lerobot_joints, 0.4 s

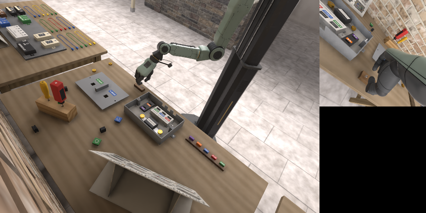R joints -7 -1 97 18 -61 -46, 549 119 62, 13 -12 -98, 70 72 0, 13, tips 22 32 129, 24 75 130, 8 53 90, -13 48 80. Torso joints 831. Base. Camera 585 1077 835, -14 -69 -71, -99 2 17
{"j1.pos": -7.1, "j2.pos": -1.5, "j3.pos": 96.7, "j4.pos": 17.7, "j5.pos": -61.0, "j6.pos": -45.9, "grip.pos": 11, "thumb_x.pos": 22.1, "thumb_y.pos": 32.1, "thumb_z.pos": 128.6, "index_x.pos": 23.6, "index_y.pos": 75.3, "index_z.pos": 130.4, "middle_x.pos": 8.1, "middle_y.pos": 52.6, "middle_z.pos": 89.6, "ring_x.pos": -13.3, "ring_y.pos": 48.0, "ring_z.pos": 79.7, "t1.pos": 830.6, "forward.pos": 0.0, "left.pos": 0.0, "turn_left.pos": 0.0}

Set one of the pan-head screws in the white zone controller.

{"j1.pos": -7.1, "j2.pos": -1.5, "j3.pos": 96.7, "j4.pos": 17.7, "j5.pos": -61.0, "j6.pos": -45.9, "grip.pos": 8, "thumb_x.pos": 23.1, "thumb_y.pos": 35.6, "thumb_z.pos": 127.7, "index_x.pos": 23.6, "index_y.pos": 73.6, "index_z.pos": 130.7, "middle_x.pos": 7.6, "middle_y.pos": 52.6, "middle_z.pos": 89.9, "ring_x.pos": -13.3, "ring_y.pos": 49.0, "ring_z.pos": 79.7, "t1.pos": 830.6, "forward.pos": 0.0, "left.pos": 0.0, "turn_left.pos": 0.0}
